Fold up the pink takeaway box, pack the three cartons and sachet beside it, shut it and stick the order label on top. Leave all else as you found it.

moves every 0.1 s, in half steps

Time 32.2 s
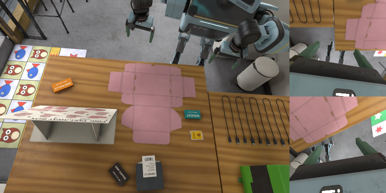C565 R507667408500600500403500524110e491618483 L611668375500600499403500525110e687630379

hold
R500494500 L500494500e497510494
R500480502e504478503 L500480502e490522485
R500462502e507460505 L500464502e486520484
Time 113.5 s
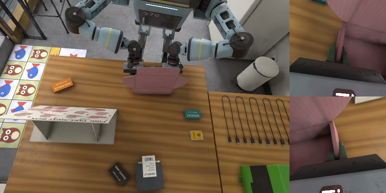C565 R500719366502579438400500497010e428653416 L556718370501580440400499498016e625646386

R500544500496498499510e504526501 L500488498
R500546500496498499503 L501490496
R498544500496500501497
hold
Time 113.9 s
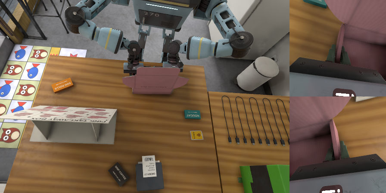C565 R501720366503580440400501496017e428653416 L556717370501578437400500497016e624645386

L499502496500500500500
R499540496490500501496
hold
L501502496
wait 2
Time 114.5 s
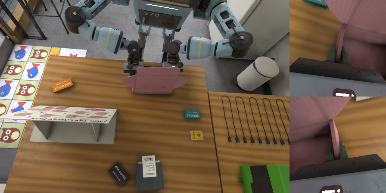C565 R501720366503580440400501496013e428653416 L556717370501578437400500497016e624645386

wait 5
L499504494
hold
hold
hold
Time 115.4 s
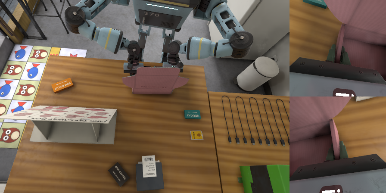C565 R501720366503580440400501496013e428653416 L556717369501578437400500497016e624645386

R495538495490502511506
R491538495489502519500
R489536494489500523500
R491536495489500523500
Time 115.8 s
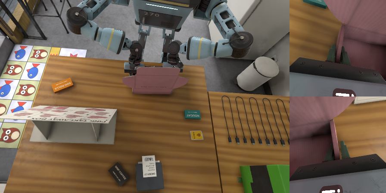C565 R499720366494580440401489495020e430652414 L556717369501578437400500497016e624645386

R493536495
R495536495489504507500
hold
hold
R495516495 L501502496500500500506
